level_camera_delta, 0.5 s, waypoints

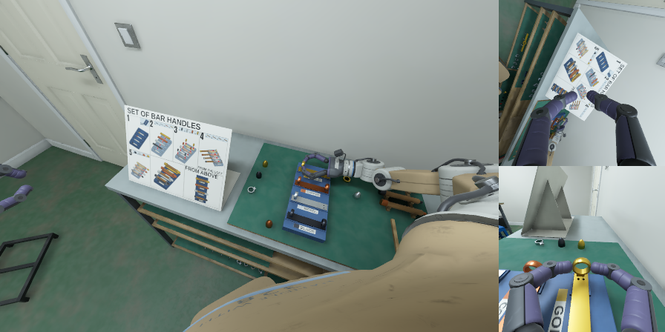R 208 536 479, -92 22 33, 33 0 94, 24, tips 0 -21 130, 0 20 130. L -439 281 203, 22 67 71, -33 -64 70, 14, tips 0 16 146, 0 -15 147. Base. Head -26 49. Camera 1411, 0 75 66, 100 0 0

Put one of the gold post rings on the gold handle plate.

R499503501500500500485t500502500i500496499 L500500500500500500499t500500500i500500500 B500500500
